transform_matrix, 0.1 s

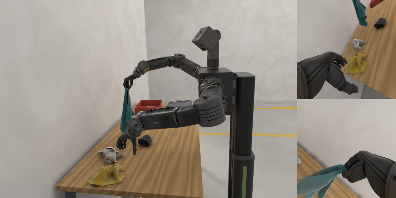R 630 -238 407, 19 -4 -98, 98 1 19, 1, tips 12 35 103, 17 49 105, 4 49 105, -10 43 102, -24 46 92. L 459 354 222, 7 -5 -100, -82 57 -8, 66, tips 12 0 104, 18 -78 105, 4 -79 105, -11 -79 102, -23 -80 90. Base. Camera 154 1256 676, 21 -95 -22, -98 -20 -6
right matrix: -0.005 0.983 0.186 0.630 0.999 0.012 -0.039 -0.238 -0.040 0.185 -0.982 0.407; gripper: 0.001; thumb: 0.012 0.035 0.103; index: 0.017 0.049 0.105; middle: 0.004 0.049 0.105; ring: -0.010 0.043 0.102; little: -0.024 0.046 0.092
left matrix: -0.574 -0.816 0.070 0.459 -0.819 0.573 -0.046 0.354 -0.002 -0.084 -0.996 0.222; gripper: 0.066; thumb: 0.012 0.000 0.104; index: 0.018 -0.078 0.105; middle: 0.004 -0.079 0.105; ring: -0.011 -0.079 0.102; little: -0.023 -0.080 0.090
base: 0.000 0.000 0.000

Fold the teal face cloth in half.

right matrix: -0.003 0.975 0.222 0.616 0.998 0.017 -0.061 -0.241 -0.063 0.221 -0.973 0.450; thumb: 0.014 0.045 0.099; index: 0.017 0.040 0.102; middle: 0.004 0.047 0.104; little: -0.023 0.046 0.092
left little: -0.023 -0.080 0.089
